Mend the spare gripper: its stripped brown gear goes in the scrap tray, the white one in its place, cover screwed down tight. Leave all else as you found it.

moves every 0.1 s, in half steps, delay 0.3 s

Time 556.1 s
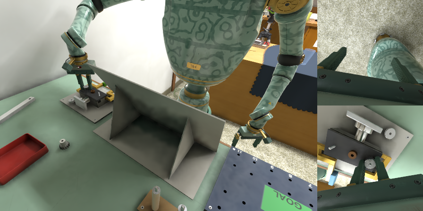C537 R427606415500600500400500493025e431527483 L628676392500600500400500495110e656565427

R502498500500592500509
R500498500500610500500
R500500500500610500500
R500500502500610500500e498494498
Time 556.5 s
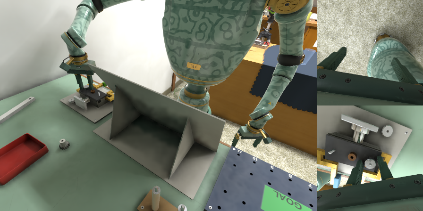C537 R427606415500600500401500516035e431527483 L628676392500600500400500495110e656565427

R500500500500612500500
R500498500500612500500
R502500500500610500500
R500500500500610500500
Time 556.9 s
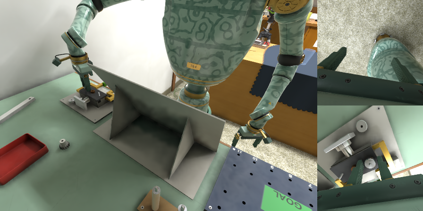C537 R427606415500600500454500589034e430526482 L628676392500600500400500495110e656565427

R500500500498610500500
R500498500498612500500
R500498502500612498500
R500500500500610498500
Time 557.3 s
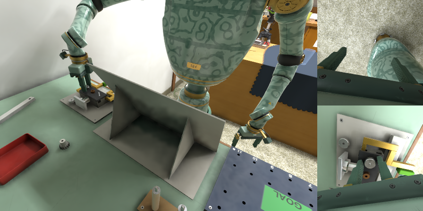C537 R427606415500600500525500597034e431526482 L628676392500600500400500495110e656565427

R500500500500610498500
R500500500500610500500
R500498500500610500500
R502498500500610498500
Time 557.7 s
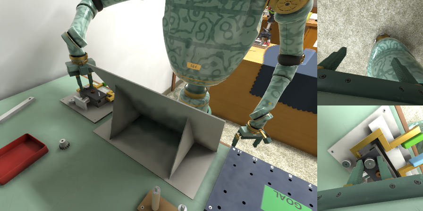C537 R427606415500600500589500546034e430526482 L628676392500600500400500495110e656565427

R500498500498612498500
R500500500498612500500
R500500500500610500500
R500500500500610498500
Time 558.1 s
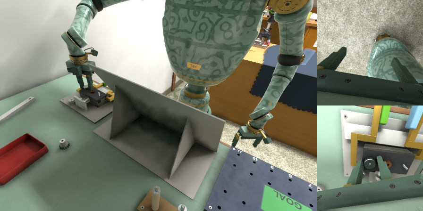C537 R427606415500600500590500456034e430526482 L628676392500600500400500495110e656565427

R500498500500610498500
R500498500500610500500
R500500500500612500500
R502500500498612500500
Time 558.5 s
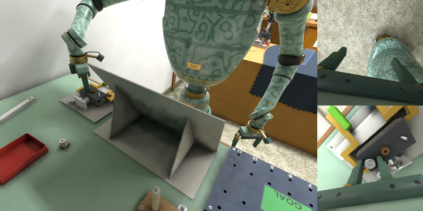C537 R427606415500600500538500407034e430526482 L628676392500600500400500495110e656565427

R502500500498602500500
R500498500500564500500
hold
R500500500500504500500
